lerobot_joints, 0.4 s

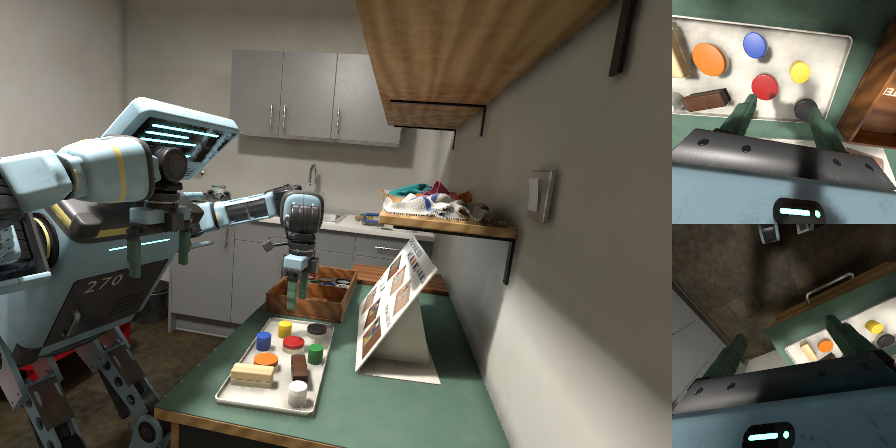R joints 149 31 -80 121 -59 98 -86, 352 -97 1028, 0 0 -100, 0 100 0, 110. L joints 143 31 -104 92 -73 87 -112, 548 151 921, -1 1 -100, -16 99 1, 72. Torso joints 311. Base. Camera 959 -644 1259, -37 92 -15, 92 39 9
{"right_j1.pos": 149.0, "right_j2.pos": 31.3, "right_j3.pos": -79.8, "right_j4.pos": 121.1, "right_j5.pos": -58.8, "right_j6.pos": 97.8, "right_j7.pos": -86.0, "right_grip.pos": 100, "left_j1.pos": 142.9, "left_j2.pos": 30.8, "left_j3.pos": -103.5, "left_j4.pos": 91.9, "left_j5.pos": -72.9, "left_j6.pos": 87.1, "left_j7.pos": -112.0, "left_grip.pos": 65, "t1.pos": 311.4, "forward.pos": 0.0, "left.pos": 0.0, "turn_left.pos": 0.0}

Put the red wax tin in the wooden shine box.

{"right_j1.pos": 148.9, "right_j2.pos": 31.4, "right_j3.pos": -79.8, "right_j4.pos": 121.1, "right_j5.pos": -58.8, "right_j6.pos": 97.8, "right_j7.pos": -86.0, "right_grip.pos": 100, "left_j1.pos": 139.1, "left_j2.pos": 25.4, "left_j3.pos": -104.9, "left_j4.pos": 87.3, "left_j5.pos": -75.0, "left_j6.pos": 83.5, "left_j7.pos": -108.3, "left_grip.pos": 65, "t1.pos": 311.5, "forward.pos": 0.0, "left.pos": 0.0, "turn_left.pos": 0.0}
